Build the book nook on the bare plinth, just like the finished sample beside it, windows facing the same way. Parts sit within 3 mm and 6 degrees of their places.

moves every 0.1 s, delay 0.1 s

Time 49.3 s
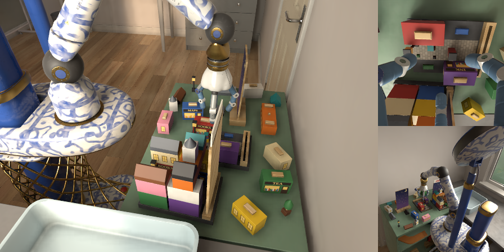C540 R511621420500600499586499450076t500454647i539523646m460523646e443517437

R491499525500462501500
R491500526500462500500
R491500526500463500500
R490501525500463501500
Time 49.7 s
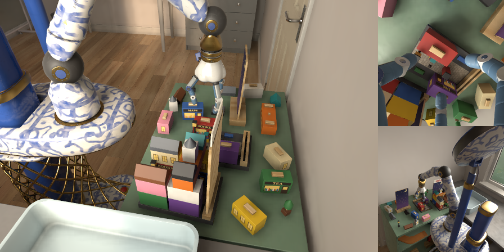C540 R508621431500600499600500503076t500454647i539523646m460523646e439515438

R491503525501463501500
R491504525501463500500
R491505525500463500500
R490507525500463500500
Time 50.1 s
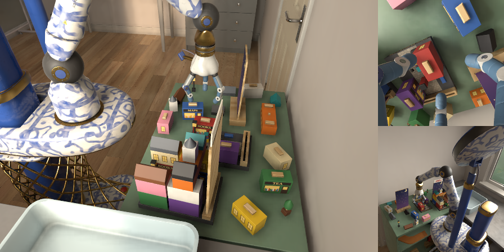C540 R504623442500600499583500555076t500454647i539523646m460523646e437514438

R491509525501463500500
R491510525501463501500
R491513525500463501500
R491518525500464500500
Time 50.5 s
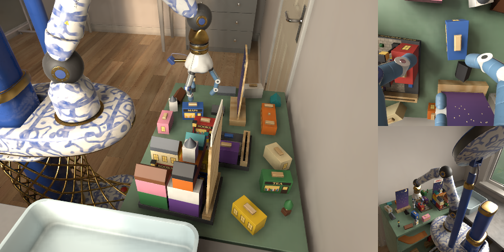C540 R501626452500600499548500588076t500454647i539523646m460523646e438515439

R492522521501469500500
R494524516500475500500
R496521510500485500500
R498514505500494500500
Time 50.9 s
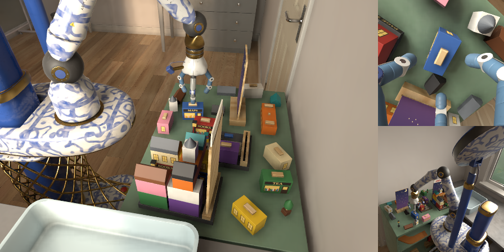C540 R498637460500600499506501600076t500454647i539523646m460523646e443518441

R499507501
hold
hold
hold
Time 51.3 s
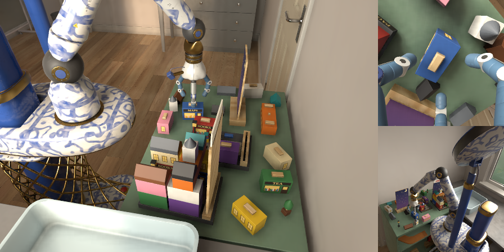C540 R498639460500600499505501600076t500454647i539523646m460523646e444518442

R501506500501500500500
R501513500
R500517500
R499517500
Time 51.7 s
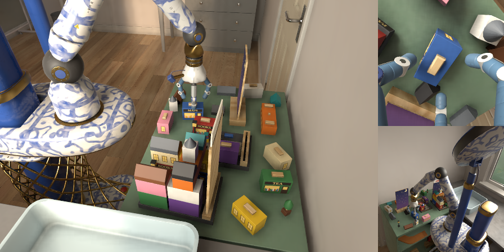C540 R498643460500600500504500600076t500454647i539523646m460523646e447520442

R499514500
R500508500
R500504500
hold
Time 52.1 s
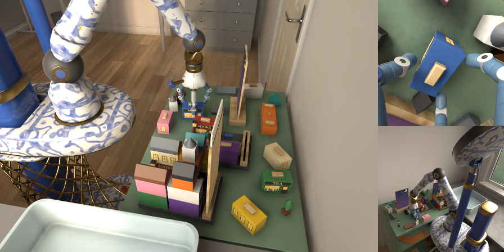C540 R498648460500600500504500600076t500454647i539523646m460523646e449522443

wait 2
Rt500510500i491495501m508495501
hold
Ri491494500m509495500
Rt500504500i494496500m507496500
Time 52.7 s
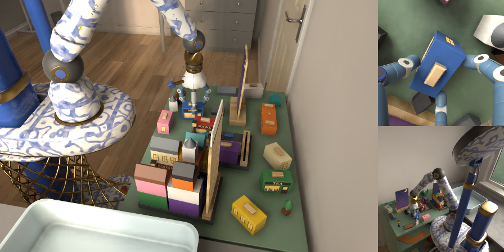C540 R498648460500600500504500600060t500462647i532519647m467519647e449522443

Rt500505499i494496499m507496499
Rt500506499i493495499m509494499
Rt500507498i492494498m509493499
Rt500508497i493493497m507492498
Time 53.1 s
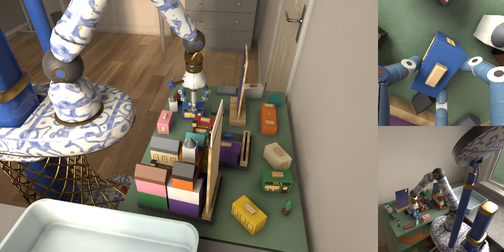C540 R498648461500600500504500600050t500463647i526517647m474517647e449522443

Rt500510497i495492497m504491498
Rt500511497i499492497m500492498
hold
hold
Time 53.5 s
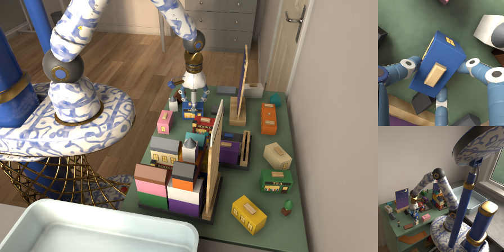C540 R498648461500600500504500600048t500462647i525516645m475515646e449522443

R500493499
R501485498
R505472494500501500500
R511462488500502500500
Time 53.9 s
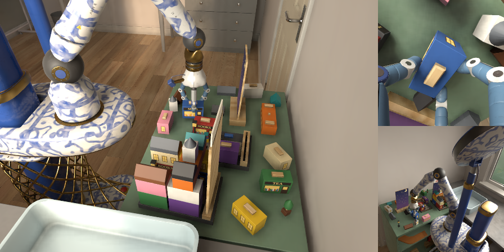C540 R499643460500600500505500600048t500462647i525515645m475515646e446519441

R520460479500504500500
R527464470500505500500
R532472464500506500500
R535479461500507500500
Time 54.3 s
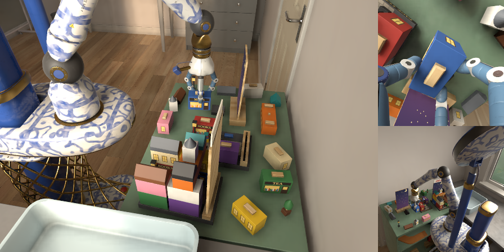C540 R509626447501600500512500599048t500462647i525515645m475515646e443517435

R537486460500507500500e518511491
R537492460500507500500
R533500463499506500500
R527507469499505500500
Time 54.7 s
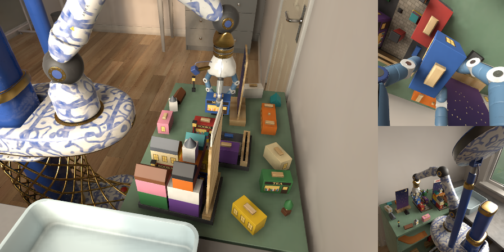C540 R524623430499600500522500598048t500462647i525515645m475515646e452523431

R518510480499504499500
R509510491500502499500
R503506497
hold
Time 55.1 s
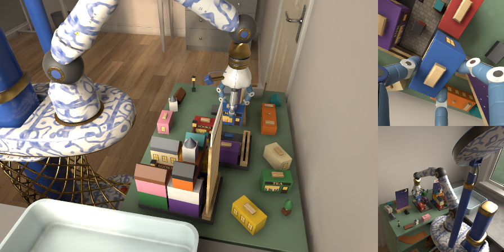C540 R529626425500600500525500597048t500462647i525515645m475515646e456527428

hold
hold
hold
R499506501499499499500
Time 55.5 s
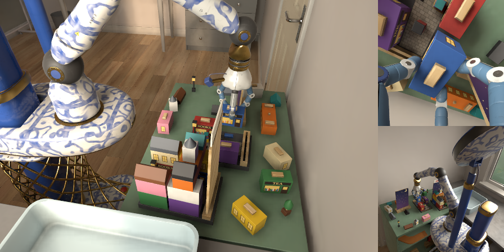C540 R529627424500600500525500597048t500462647i525515645m475515646e456527428

R499512502498499499500
R499517501498499499500
R500520500
R500522499
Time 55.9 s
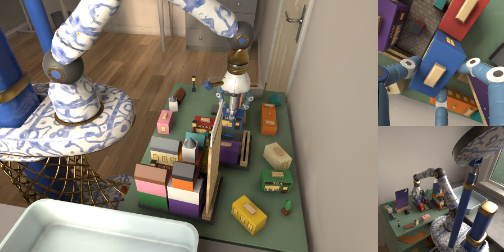C540 R529632425501600498524502597048t500462647i525515645m475515646e458529429

R500522500
R500516500
R499511500
R499507500
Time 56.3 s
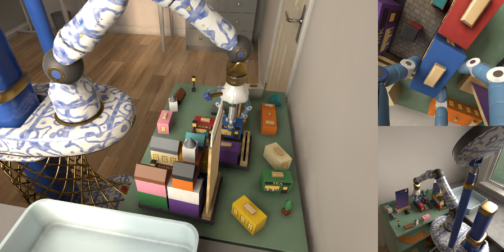C540 R529641425501600498524502597048t500462647i525515645m475515646e461532429

R500506500
hold
hold
hold
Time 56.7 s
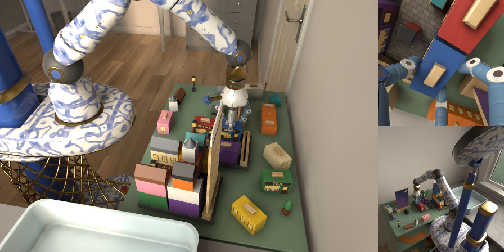C540 R529643425501600498524502597049t500462647i525516645m475516646e462532429

Rt500502500i502500501m498500500
Rt500501500i501500500m499500500
Rt500500499
Rt500499500i501500500m499500500
Rt500499500i502500500m498500500
Rt500498500i503501500m498501500
Rt500495500i507503500m494503500
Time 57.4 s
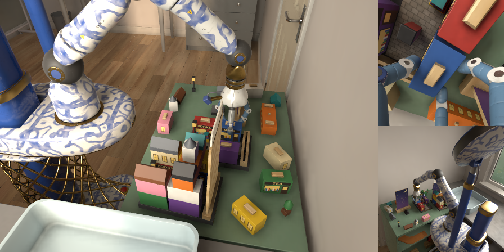C540 R529643425501600498524502597053t500460647i526517645m473517646e462532429

Rt500494500i509504501m490505500
Rt500497500
Rt500501500i505502501
hold
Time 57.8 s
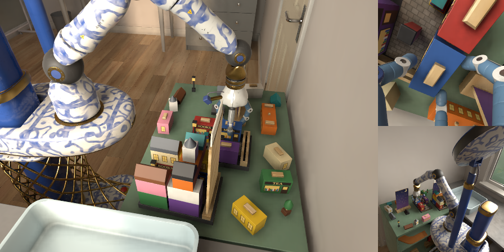C540 R529643425501600498524502597069t500455647i535520646m464521646e462532429

Rt500502500i502501500m499500500
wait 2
R500495500
R500488500499500500500
R500477500
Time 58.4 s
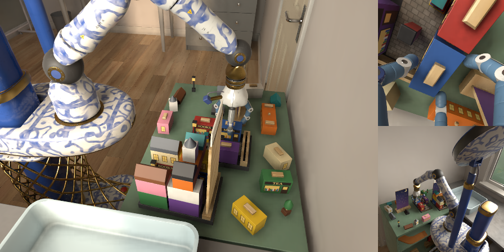C540 R529640425501600497524502597070t500457647i537522646m463521646e461531429

R500466501
R500458501
R500455501
R500459500
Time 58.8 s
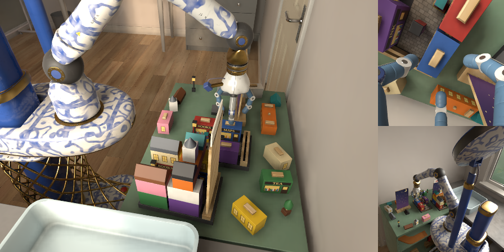C540 R529624425502600497524503597070t500457647i537522646m463521646e455525430

R500466500
R500477500
R500486500
R500494500
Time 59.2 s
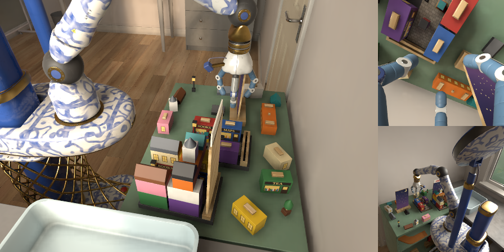C540 R529613425502600497524503597070t500457647i537522646m463521646e451523430

R500498500
hold
hold
R500499500
R500496500e500496502
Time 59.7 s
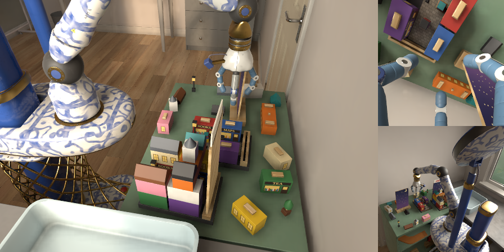C540 R529612425501600497524503597070t500457647i537522646m463521646e451523430

R500489500e500489502
R500481500e500482501
R500475500e499478500
R500474500e499478500
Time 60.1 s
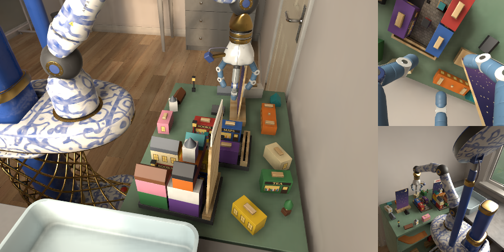C540 R529603425502600497524503597070t500457647i537522646m463521646e451516430

R500476500e500479500
R500479500e500479500
R500480500e501479500
R499480500e501479500
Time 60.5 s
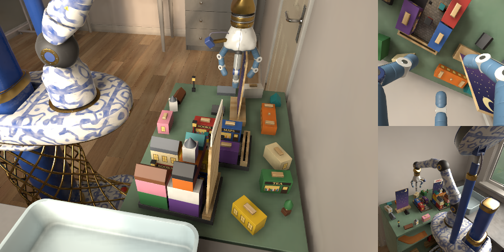C540 R529594425501600497524503597070t500457647i537522646m463521646e451507430

R500479500e500479500
R500479500e500479500
R500484500e502480500
R500492500e502487500
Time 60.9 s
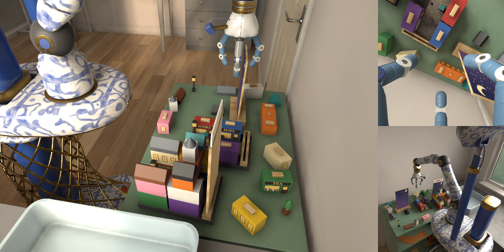C540 R529587425501600497524503597070t500457647i537522646m463521646e451498430

hold
hold
hold
hold
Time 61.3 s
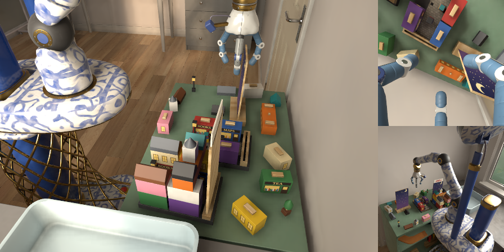C540 R529587425501600497524503597070t500457647i537522646m463521646e451497430

hold
B504503500
B512509500
R501500500 B522516500
B528521500
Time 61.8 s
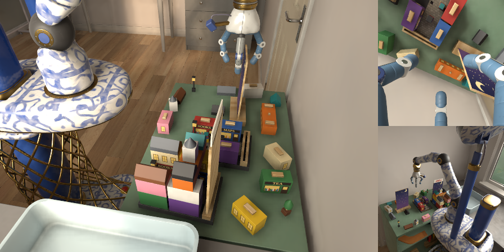C540 R534587428502600497524503597070t500457647i537522646m463521646e456497433

B528521500
B522516500
B512508500
hold
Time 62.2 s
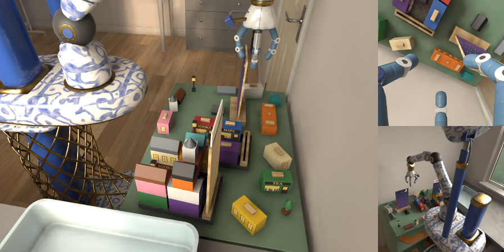C540 R544587435501600497524503597070t500457647i537522646m463521646e466497439

hold
R499499500
hold
hold
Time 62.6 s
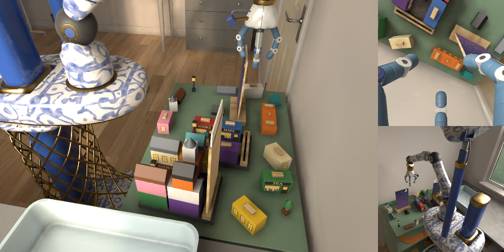C540 R544587434501600497524503597070t500457647i537522646m463521646e466497439

hold
R503504496500503500500t500497500i503501500m497502500
R506509491501507500500
R511516482501513500500i502501500
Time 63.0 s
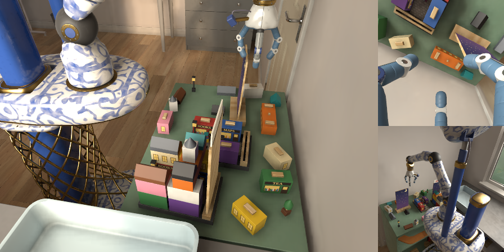C540 R544588433501600497527503596073t500455647i538522646m462522646e467498438

R515523475501519500500
R518531469501523500500
R520535465501525500500
R520537465501525500500
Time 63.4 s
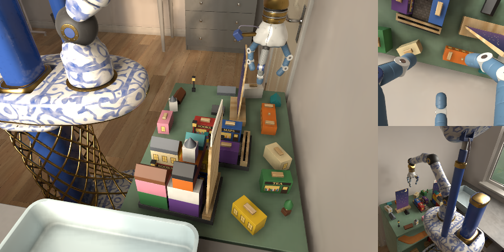C540 R551599422500600498553501585076t500454647i539523646m460523646e477508434

R520539466500525500500
R519541468500524499500
R518542470500523499500
R516544472500521499500
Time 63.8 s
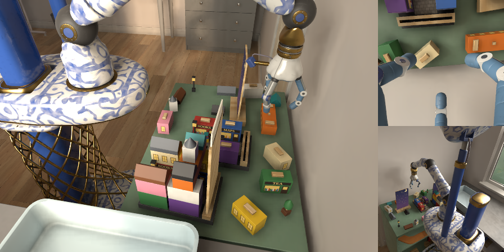C540 R559616408499600499580501560076t500454647i539523646m460523646e488524428

R515545475500518499500
R511543482500514499500
R507538487500509499500
R504527494500505499500
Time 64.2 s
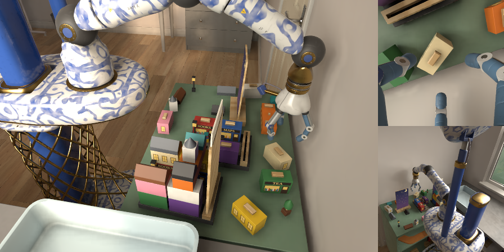C540 R564636398499600500592501538076t500454647i539523646m460523646e494541423

R502516498
R501507500
R500502500
hold
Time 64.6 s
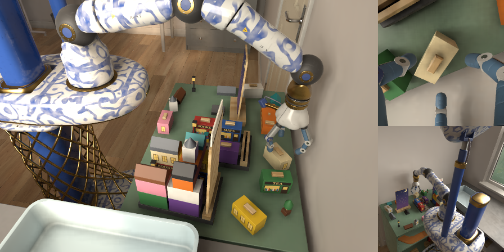C540 R565641397500600500593500537076t500454647i539523646m460523646e495544422

hold
hold
hold
R500506500
R500513499499500500500
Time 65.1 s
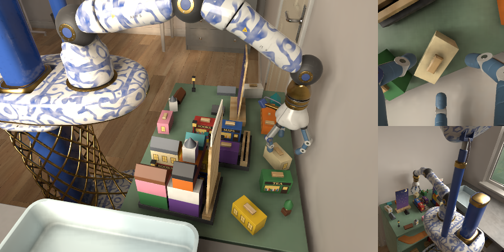C540 R565642397500600500593500537076t500454647i539523646m460523646e495545422

R500517499
R500518500
R500514500
R500509500
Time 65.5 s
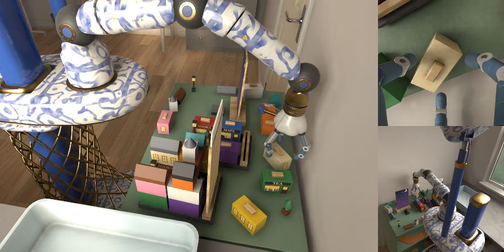C540 R565648397500600499593501537076t500454647i539523646m460523646e496550422

hold
hold
hold
Rt500510500i491495501m509495501
hold
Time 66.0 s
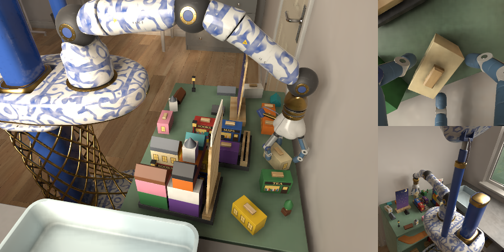C540 R565649397500600499593501537072t500456647i538522647m462522647e496550422

Ri491495500m509494500
Rt500504499i494497499m506496499
Rt500505499i494497499m505497499
Rt500506499i493495499m507495499
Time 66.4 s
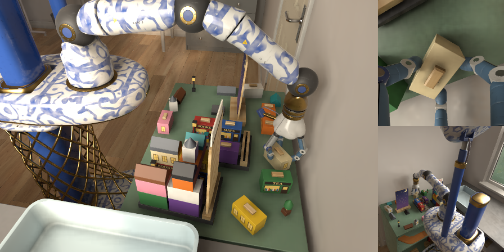C540 R565649397500600499593501537054t500463647i528518647m471518647e496550422

Rt500507499i492493499m508494499
Rt500508498i493492498m508492498
Rt500510498i495492498m506492498
Rt500511497i498492498m503492498
hold
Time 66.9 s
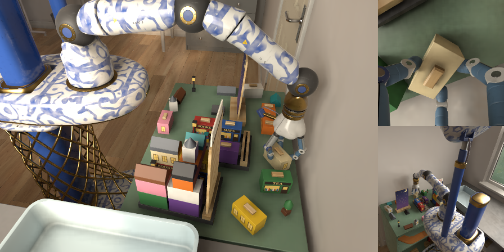C540 R565649397500600499593501537049t500462647i525516647m475516647e496550422

hold
R499493500500501500500
R498485501500503500500
R490473505500511500500
R480466509500520500500
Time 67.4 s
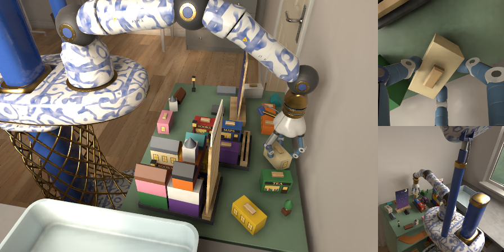C540 R563644398500600499595500530049t500462647i525515647m475516647e495543423

R471464513500530500500
R465467516500537501500
R463471517500539501500e481455528
R463475517500540501500
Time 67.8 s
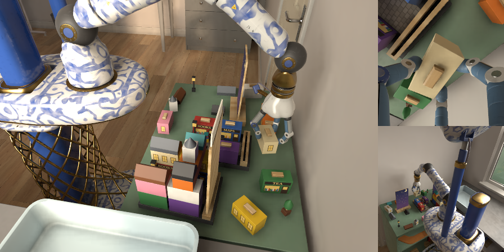C540 R549630404500600499598499481049t500462647i525515647m475516647e487522432

R462479517500540501500
R462482517500540501500
R462484517500540501500
R462486517500540501500
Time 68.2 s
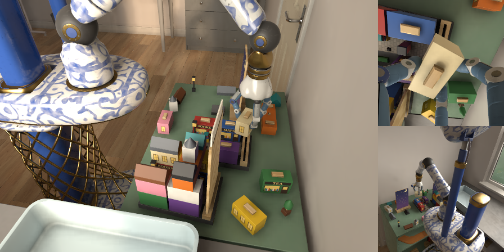C540 R536623411500600499576499435049t500462647i525515647m475516647e478508443

R462488517500540501500
R463490517500540501500
R463493517500540501500
R464498516500539500500
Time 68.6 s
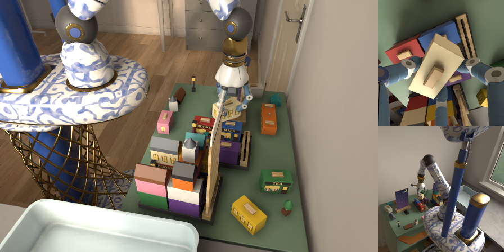C540 R520618418500600499526499404049t500462647i525515647m475516647e468499451

R468505515500535500500
R473510512500529501500
R483512508500518501500
R492512503500508501500
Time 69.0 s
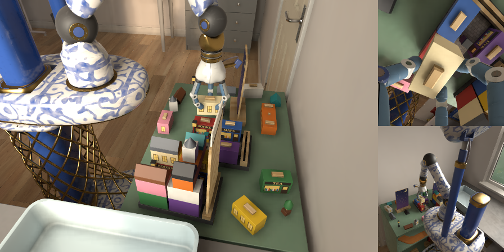C540 R507621424500600499479499402049t500462647i525515647m475516647e464497456

R497508501
hold
hold
R500499500500500500500
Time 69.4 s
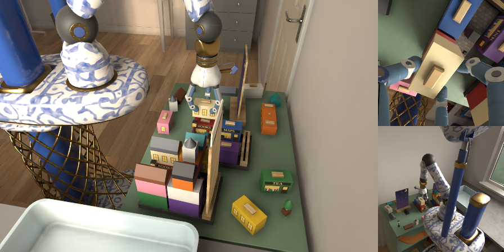C540 R506624425500600499475499403049t500462647i525515647m475516647e465498456

hold
R500501499
R501507499501500500500
R501513499502501500500
R500514499
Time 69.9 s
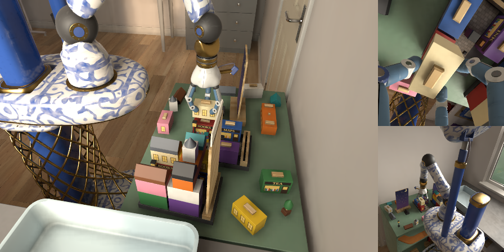C540 R506627425500600501475501403049t500462647i526515647m475516647e467499455

R500510500
R499507500
R500505500
R500503500
